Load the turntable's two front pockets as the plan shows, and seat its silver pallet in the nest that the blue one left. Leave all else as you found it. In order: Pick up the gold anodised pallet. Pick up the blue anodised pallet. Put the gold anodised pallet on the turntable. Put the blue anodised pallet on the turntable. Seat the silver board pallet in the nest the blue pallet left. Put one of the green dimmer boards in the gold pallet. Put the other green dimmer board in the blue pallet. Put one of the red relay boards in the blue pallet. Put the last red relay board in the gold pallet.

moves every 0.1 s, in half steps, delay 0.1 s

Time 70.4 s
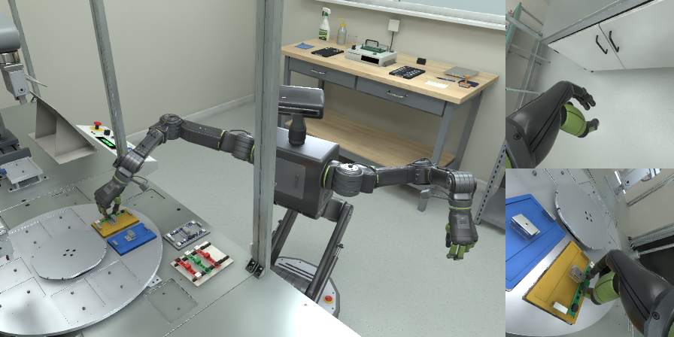C531 R370727543480596517431498427005t515530624i516555626m506545563r490543556l478542550e417678627 L659717491511597520505479598025t515473624i524433625m507433626r490460566l479461559e662696572

Rt501513497i498489496
Rt500515496i496486494
Rt502512497i500488496
Rt503510497i502490496
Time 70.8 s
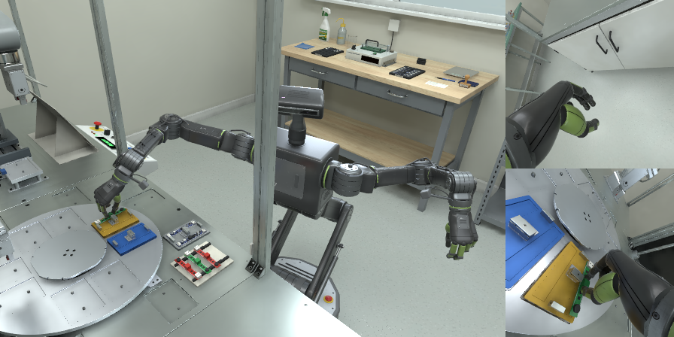C531 R370726543480597517431498427006t515530624i516555626m506545563r490543556l478542550e417677627 L659717491511597520505479598025t515473624i524433625m507433626r490460566l479461559e662696573

Ri502490496
hold
Ri501490497
hold
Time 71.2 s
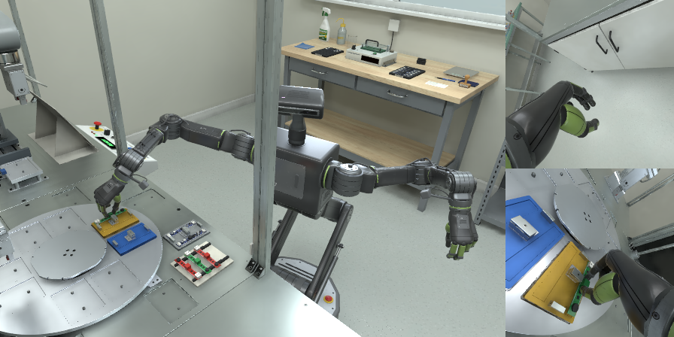C531 R370725543480597517431498427006t516529624i517556626m506545563r490543556l478542550e417677627 L659717491511597520505479598025t515473624i524433625m507433626r490460566l479461559e662696573

hold
hold
R499500497497502497500
R498500499493502495500
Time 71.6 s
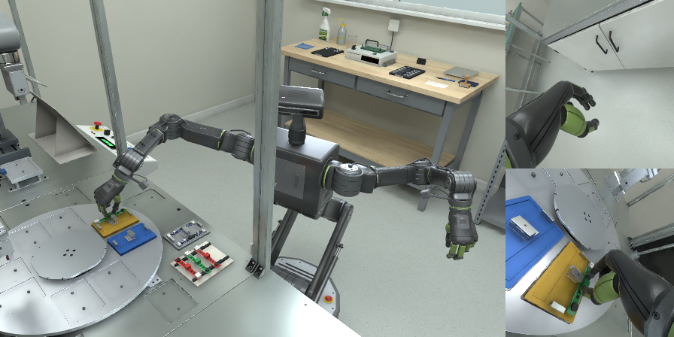C531 R370725543480597517431498427006t516530624i516556626m506545563r490543556l478542550e417677627 L659717491511597520505479598025t515473624i524433625m507433626r490460566l479461559e662696573

R499500502491502495500
R500500500493502495500
R500502500495502496500
R498506499t500510498
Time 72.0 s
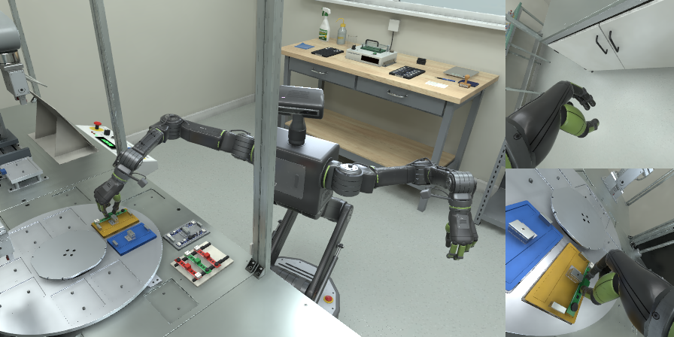C531 R370726543483598512430497428006t516530624i516556626m506545563r490543556l478542550e417678629 L659717491511597520505479598025t515473624i524433625m507433626r490460566l479461559e662696573

R498506499
R499504497
R499502497
R498502499502500501500
